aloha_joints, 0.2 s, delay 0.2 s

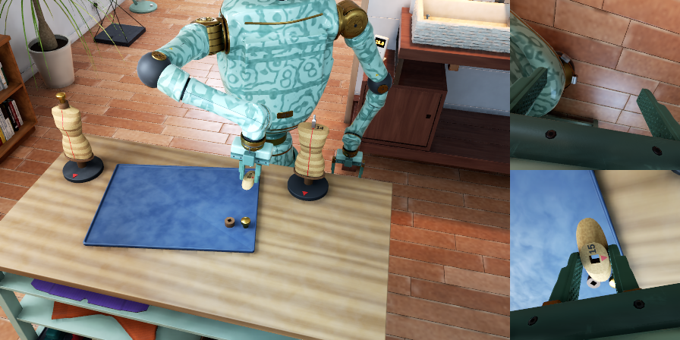R joints 109 41 -118 109 -113 87 -111, 445 -208 947, -3 -7 -100, 48 88 -8, 33. L joints 7 37 -103 54 -18 -21 100, 12 359 462, 0 0 -100, 47 88 0, 110. Torso joints 337. Base. Camera 1453 -478 1862, -73 21 -65, 27 96 0
[0.130, 0.652, -1.803, 0.941, -0.315, -0.375, 1.748, 1.00, 1.910, 0.712, -2.055, 1.905, -1.964, 1.517, -1.941, 0.30, 0.337, 0.000, 0.000, 0.000]

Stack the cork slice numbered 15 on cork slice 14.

[0.131, 0.652, -1.803, 0.942, -0.314, -0.375, 1.748, 1.00, 2.000, 0.653, -1.906, 1.924, -1.858, 1.704, -1.442, 0.24, 0.337, 0.000, 0.000, 0.000]
